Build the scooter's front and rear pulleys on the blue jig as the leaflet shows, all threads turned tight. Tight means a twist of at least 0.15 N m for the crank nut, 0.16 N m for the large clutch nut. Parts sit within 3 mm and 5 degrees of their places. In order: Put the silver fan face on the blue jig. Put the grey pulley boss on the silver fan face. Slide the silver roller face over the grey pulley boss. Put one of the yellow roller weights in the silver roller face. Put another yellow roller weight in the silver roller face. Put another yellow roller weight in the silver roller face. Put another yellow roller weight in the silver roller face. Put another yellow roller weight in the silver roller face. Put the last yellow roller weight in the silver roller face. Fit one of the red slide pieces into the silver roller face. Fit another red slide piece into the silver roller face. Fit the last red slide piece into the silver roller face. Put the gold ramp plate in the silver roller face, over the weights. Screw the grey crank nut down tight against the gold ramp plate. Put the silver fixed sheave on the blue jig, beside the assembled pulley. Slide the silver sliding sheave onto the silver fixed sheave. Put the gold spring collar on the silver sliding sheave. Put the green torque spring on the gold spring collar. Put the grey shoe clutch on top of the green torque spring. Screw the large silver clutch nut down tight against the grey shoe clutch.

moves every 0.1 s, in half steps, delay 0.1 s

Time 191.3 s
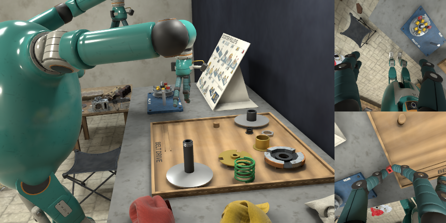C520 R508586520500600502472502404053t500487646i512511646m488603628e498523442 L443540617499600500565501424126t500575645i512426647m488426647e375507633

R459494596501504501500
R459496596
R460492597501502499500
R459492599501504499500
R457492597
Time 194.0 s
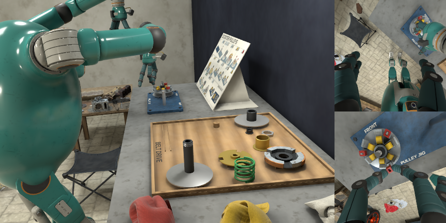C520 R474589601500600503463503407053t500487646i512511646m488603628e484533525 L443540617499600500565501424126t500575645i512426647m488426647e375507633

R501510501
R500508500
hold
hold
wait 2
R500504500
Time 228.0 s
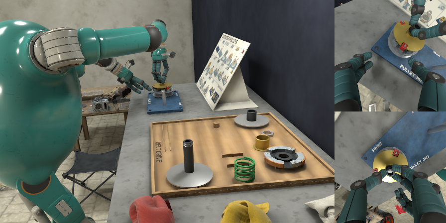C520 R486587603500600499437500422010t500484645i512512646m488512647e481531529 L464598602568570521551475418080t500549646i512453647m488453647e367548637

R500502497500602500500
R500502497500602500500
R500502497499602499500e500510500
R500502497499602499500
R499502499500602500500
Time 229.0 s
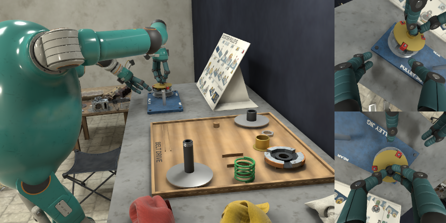C520 R486587603500600500445500583010t500485645i512511646m488512647e481534529 L464598602568570521551475418080t500549646i512452647m488452647e367548637

hold
R499502499499502501500
hold
hold
R500502497500496500500t500510496i500494498m500494498 L506504500
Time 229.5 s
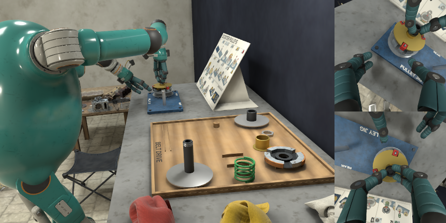C520 R486587603500600499457500590010t500485645i512511646m488512647e481534529 L464598602568570521551476418080t500549646i512452647m488452647e367548637

R500502497500492500500t500503499i500498499m500498499 L511510503500498503500
R500502497499484499500t500499500i500501500m500501500 L511512505e514496497
R500502497497472500500t500497500i500502500m500502500 L511510505
R499502499499442501500t500496500i500503500m500503500 L510508507
R500502500500412500500t500495500i500504500m500504500 L509506505
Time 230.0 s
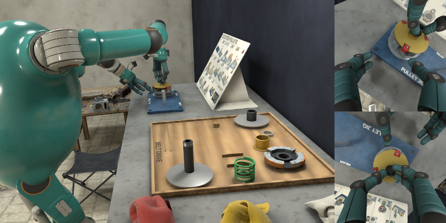C520 R486587603500600499447501585013t500484645i512513646m488514647e481534528 L467600603567571522553476418080t500549646i512452647m488452647e369548636

R500500500500400500500i500507500m500507500 L507504504
R501498501500398500500i500505500 L506504503500500503500
R500500503500400500500m500503500 Lt500500499
R500502503500400500500 Lt500499499
R501500501500400500500i500501500
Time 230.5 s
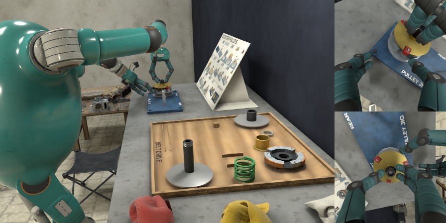C520 R486587603500600499401500512024t500479645i512520647m488521647e481533529 L468601603566572522552477418081t500550646i512452647m488452647e370548635

R501500501500400500500 Lt500498500
R500500500500400500500
R499500501500400500500
R499500501500400500500
R499500501499400501500 Lt500497501
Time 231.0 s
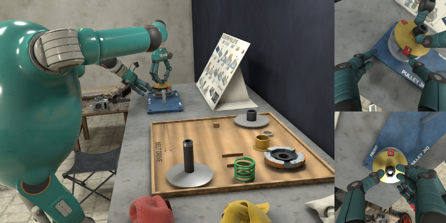C520 R486587603500600499433500426025t500479645i512521647m488521647e481532529 L468601604566572522552477418081t500550645i512452647m488452647e370548636

R499500501499400501500
R499500501501400501500
R500502500501400501500 Lt500497500
R501502499500400500500
R500500500500400500500 L503502503500498500500t500497500
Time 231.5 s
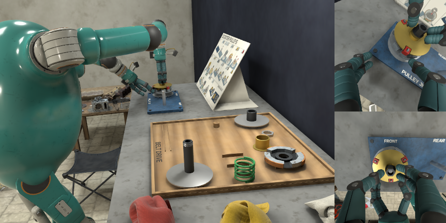C520 R486587603500600499522499402025t500479645i512521647m488521647e481531529 L468601604566572522552476418080t500550646i512452647m488452647e370548636

R499500501500400500500
R500500500500400500500 Lt500497500
R500500500500400500500
R501500499500400500500
R501502499500400500500
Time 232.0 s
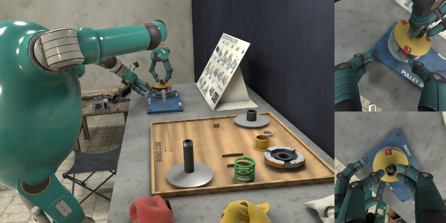C520 R485587603500600499592499462025t500479645i512521647m488521647e481530529 L468601603566572521552476418080t500549645i512452647m488452647e370548636

R500502500500400500500
R500500500500400500500
R501500499499400501500
R501500499499404501500
R500500500501420501500
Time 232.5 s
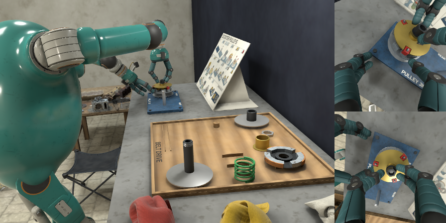C520 R486587603500600499585500553025t500479645i512521647m488521647e481530528 L468601603566572521552476418080t500549645i512452647m488452647e370548636

R501500501501442501500 Lt500497501
R501502501500468500500
hold
hold
Lt500497500
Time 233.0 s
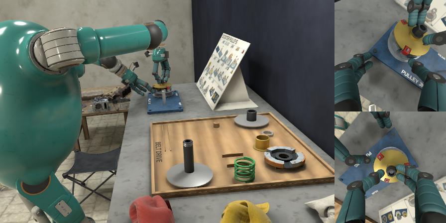C520 R486587603500600499552501585025t500479645i512521647m488521647e481530528 L468601603566572521552476418080t500549646i512452647m488452647e370548636

hold
hold
R501500501t500505500i500495500m500494500
hold
R501500501500502500500t500505500i500495500m500494500
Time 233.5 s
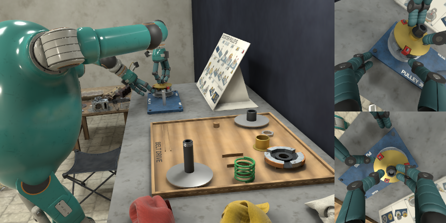C520 R486587603500600499553501585023t500479645i512520647m488520647e481530528 L468601603566572521552476418079t500549646i512452647m488452647e370548636

Rt500505500i500495500m500494500
R501500501500504500500t500505500i500495500m500494500
R500500500500506500500t500499500i500499500m500494500
R500502500500512500500t500504498i500497498m500497498
R500502500500522500500t500509496i500493497m500493496
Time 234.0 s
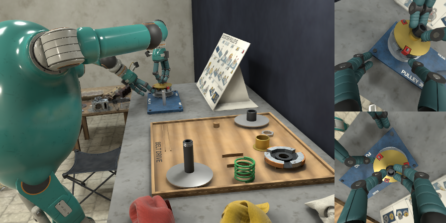C520 R486587603500600499555500583013t500484646i512515647m488514648e481529528 L468601603566572521552476418079t500549646i512452647m488452647e370548636

R500502500499540501500e499508501
R500500500500558500500 L502502504
R501500501500578500500
R501500501500596500500i500493498m500492497
R501500501500604500500
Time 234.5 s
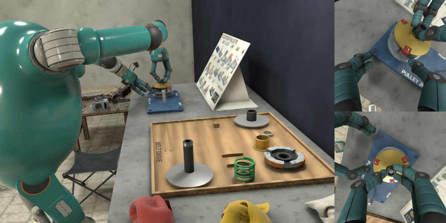C520 R486588603500600499586500550011t500486645i512515646m488513647e481531528 L468601603566572521552476418079t500549646i512452647m488452647e370548636

R501500501500604500500t500509497
R501500501499604499500
R501500501499604499500 Lt500497500
R501500501500604500500t500510496i500493497
R503500500500604500500m500492497
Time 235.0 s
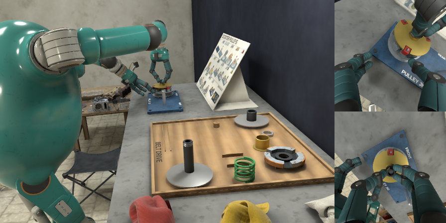C520 R486588603500600499590499456011t500485645i512514646m488513647e481531529 L468601604566572521552476418080t500549646i512452647m488452647e370548636

R503500500500604500500
R503500500500604500500t500511495i500492497m500491496
R503500500500602500500
R503500500500604500500e496508502
R501500499500604500500
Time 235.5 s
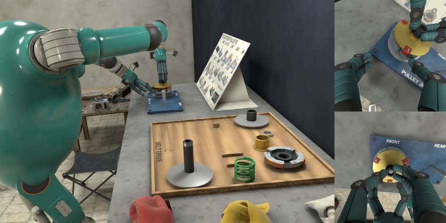C520 R486588604500600500512500401011t500486645i512514646m488513647e481531529 L468601604566572521552476418080t500549645i512452647m488452647e370548636

R501500499500604500500
R501500499499604501500 Lt500497500
R501500499499604501500
R501500499499602499500
R501500499499604499500
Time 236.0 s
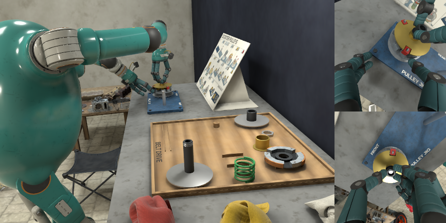C520 R486588603500600499424499435011t500485645i512514646m488513647e480532529 L468601604566572521552476418079t500549645i512452647m488452647e370548635

R500500497500604500500
R500500497500604500500 Lt500498500
R500500497500604500500
R500500497500604500500
R500500497500602500500
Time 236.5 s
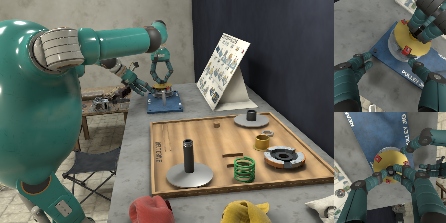C520 R486588603500600499404501528010t500486645i512514646m488513647e480533529 L468601604566572521552476418080t500549645i512452647m488452647e370548635

R499500499499600501500
R499500499499582501500
R499498499500558500500
R500498500500532500500e501508499
hold
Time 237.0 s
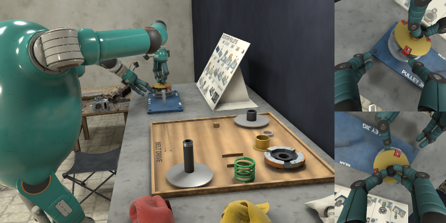C520 R486588603500600499454501589010t500486645i512514646m488513647e481533528 L468601604566572521552476418080t500549645i512452647m488452647e370548635

hold
hold
Lt500497501
Rt500509497i500493498
R500498500500498500500t500504499i500497499m500496499
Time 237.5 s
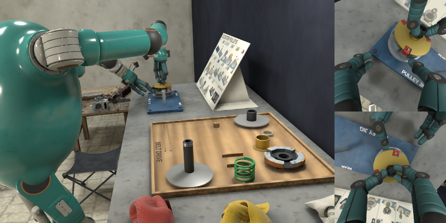C520 R486588603500600499458501591010t500486645i512514646m488513647e481534529 L468601604566572521552476418080t500549645i512452647m488452647e370548636

R500498500500496500500t500499500i500501500m500501500 L503504503
R500500500500488500500t500498500i500502500m500502500
R500500500500476500500t500497500i500503500m500503500 L504504504
R500500500500448500500t500496500i500504500m500504500
R501500501500418500500t500496500i500504500m500506499
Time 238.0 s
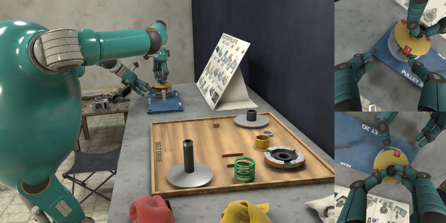C520 R486588603500600499449501586015t500484645i512517647m488515647e481534529 L468601603566572521552476418079t500549646i512452647m488452647e370548636

R501502501500402500500t500496500i500502500m500506499
R503502503500398500500i500501500m500503499
R503500503500398500500m500501500
R500500503500398500500 Lt500498500
R500502503500396500500
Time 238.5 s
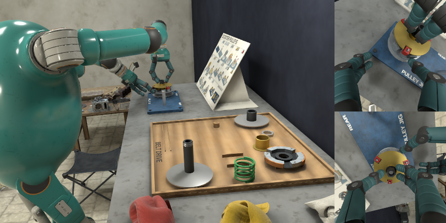C520 R486587603500600499401500515024t500479645i512520647m488521646e480533529 L468601603567572521552476418079t500549646i512452647m488452647e370548636

R500502503500396500500
R500500503500398500500
R500500500500398500500
R500500500500398500500
R500500503499398501500 L504504504t500497500
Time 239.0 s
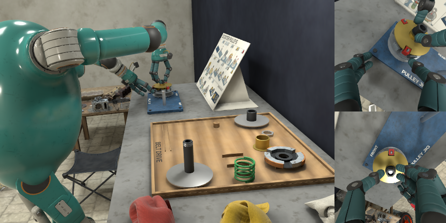C520 R486588603500600499432500426025t500479645i512520647m488521646e480532529 L468601604567572521552476418080t500549646i512452647m488452647e370548636

R500500503499398501500
R499500501501398501500
R500500500501396501500
R501502499500396500500
R500502500500398500500
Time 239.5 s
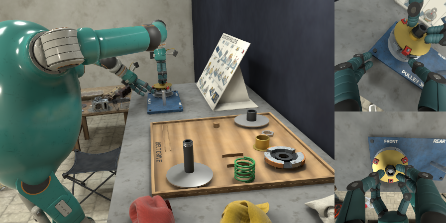C520 R486587603500600499523499403025t500479645i512520647m488521646e480531529 L468602603567572521552476418080t500549645i512452647m488452647e370548636

R500500500500398500500
R500500500500398500500
R500502500500398500500
R500502500500396500500
R503500500500396500500
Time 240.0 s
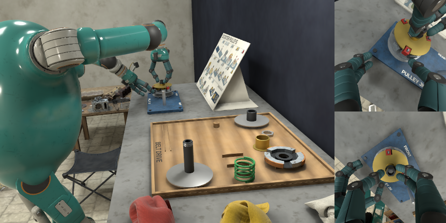C520 R486588603500600499594499465025t500479645i512520647m488521646e481530529 L468602603567572521552476418080t500549645i512452647m488452647e370548636

R503500500500398500500
R501500499499398501500
R501500499499398501500
R501502501500400500500
R501502501501414501500
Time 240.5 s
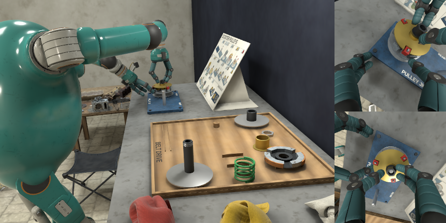C520 R486588603500600499581501558025t500479645i512520647m488521646e481530528 L468602603567572521552476418080t500549645i512452647m488452647e370548636

R501500501501436501500
R503500500500464500500
R501500501500486500500
Lt500498501
hold
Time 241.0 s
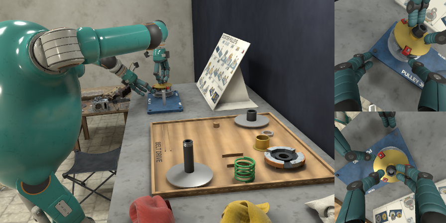C520 R486588603500600499543501590025t500479645i512520647m488521646e481530528 L468602603567572521552476418080t500549645i512452647m488452647e370548636

Rt500502500i500498500m500498500
Rt500504500i500495500m500495500
Rt500504500
R500500500500502500500t500504500i500495500m500495500 Lt500497500
Rt500504500i500495500m500495500
